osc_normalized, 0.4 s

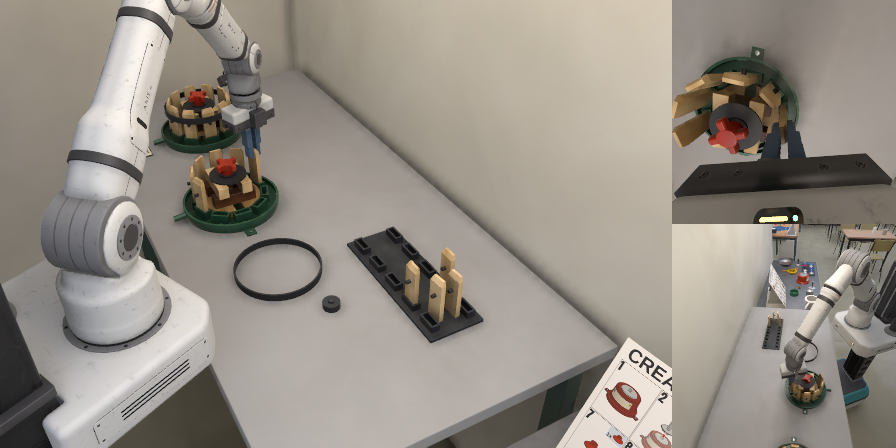R 599 237 113, 1 0 -100, 99 -11 1, 9. Base. Camera -313 -759 896, 62 51 -60, 62 -78 -2

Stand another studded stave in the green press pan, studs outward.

[-0.001, 0.000, -0.066, 0.002, 0.003, 0.001, 0.57, 0.000, 0.000, 0.000]
